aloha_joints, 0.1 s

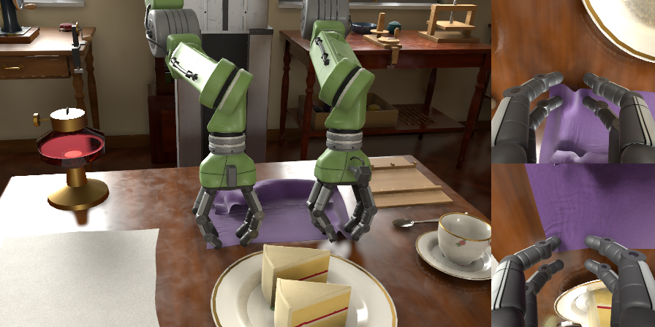R joints -12 13 25 53 149 95 75, 601 -101 779, 20 0 -98, 3 100 0, 30, tips 18 -23 146, 18 23 146, -18 24 146, -18 -22 146. L joints -12 11 42 31 23 -86 126, 613 98 780, 21 0 -98, -3 -100 0, 25, tips 18 20 147, 18 -21 147, -18 -22 147, -18 22 147. Torso joints 741. Base. Camera 1274 -225 1247, -88 20 -43, 20 98 3
[-0.203, 0.197, 0.726, 0.548, 0.397, -1.501, 2.192, 0.20, 0.018, 0.020, 0.147, 0.018, -0.021, 0.147, -0.018, -0.022, 0.147, -0.018, 0.022, 0.147, -0.206, 0.231, 0.439, 0.918, 2.597, 1.656, 1.310, 0.23, 0.018, -0.023, 0.146, 0.018, 0.023, 0.146, -0.018, 0.024, 0.146, -0.018, -0.022, 0.146, 0.741, 0.000, 0.000, 0.000]

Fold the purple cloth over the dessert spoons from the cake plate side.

[-0.210, 0.197, 0.723, 0.547, 0.392, -1.495, 2.197, 0.13, 0.018, 0.015, 0.147, 0.018, -0.015, 0.147, -0.018, -0.017, 0.147, -0.018, 0.017, 0.147, -0.211, 0.237, 0.435, 0.914, 2.597, 1.654, 1.316, 0.18, 0.018, -0.019, 0.146, 0.018, 0.019, 0.146, -0.018, 0.020, 0.146, -0.018, -0.017, 0.146, 0.741, 0.000, 0.000, 0.000]
